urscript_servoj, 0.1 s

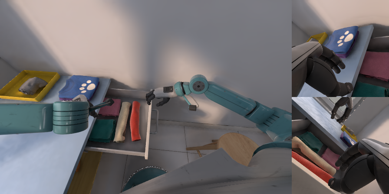R joints 24 53 -25 121 81 -47 -34, 456 -161 749, 14 31 -94, 42 84 34, 29, tips 15 25 124, 21 69 125, 4 69 125. L joints 104 30 -106 131 42 -100 129, 483 116 800, 12 -6 -99, -91 -42 -8, 34, tips 15 -22 124, 21 -72 125, 4 -71 125. Torso joints 164. Base. Head -20 54. Camera 202 -25 1205, 55 -20 -81, -34 -94 0
servoj([0.4125, 0.9334, -0.4302, 2.1147, 1.4144, -0.8161, -0.5922]) # right
rq_move(177) # right
set_thumb([0.015, 0.025, 0.124]) # right
set_index([0.021, 0.069, 0.125]) # right
set_middle([0.004, 0.069, 0.125]) # right
servoj([1.8163, 0.5278, -1.8494, 2.2881, 0.7287, -1.7515, 2.2522]) # left
rq_move(164) # left
set_thumb([0.015, -0.022, 0.124]) # left
set_index([0.021, -0.072, 0.125]) # left
set_middle([0.004, -0.071, 0.125]) # left
set_torso([0.164])
set_base([0.000, 0.000, 0.0000])
set_head([-0.3507, 0.9508])

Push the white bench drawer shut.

servoj([0.2672, 0.9798, -0.3685, 2.1098, 1.5475, -0.7164, -0.7755]) # right
rq_move(176) # right
set_thumb([0.016, 0.025, 0.124]) # right
servoj([1.8747, 0.6487, -1.8956, 2.3254, 0.6591, -1.6502, 2.1205]) # left
rq_move(163) # left
set_thumb([0.015, -0.021, 0.124]) # left
set_torso([0.165])
set_base([0.000, 0.000, 0.0001])
